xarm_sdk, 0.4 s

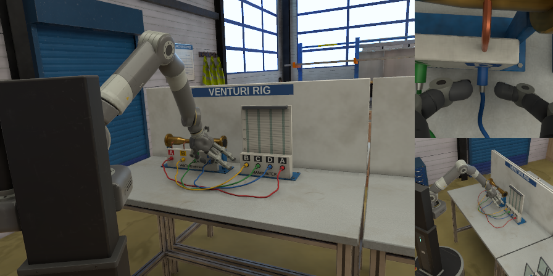R 649 -371 59, 40 -25 -88, -52 -85 0, 27, tips 0 -26 158, 30 121 160, 0 23 160, -30 122 159. Base. Camera -824 -316 479, 98 -4 -20, -5 -100 -6
arm.set_servo_cartesian([649.0, -370.7, 59.2, 179.9, -28.3, -31.2])
arm.set_gripper_position(148)
arm.move_thumb(0.0, -26.4, 158.0)
arm.move_index(30.3, 120.7, 160.0)
arm.move_middle(0.0, 23.5, 160.0)
arm.move_ring(-30.3, 121.7, 159.4)
base.move(0.0, 0.0, 0.0)

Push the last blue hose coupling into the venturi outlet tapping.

arm.set_servo_cartesian([615.2, -350.5, 108.0, 177.5, -30.1, -30.0])
arm.set_gripper_position(145)
arm.move_thumb(0.0, -25.8, 158.3)
arm.move_index(30.3, 124.3, 157.1)
arm.move_ring(-30.3, 123.7, 157.4)
base.move(0.1, 0.0, 0.0)
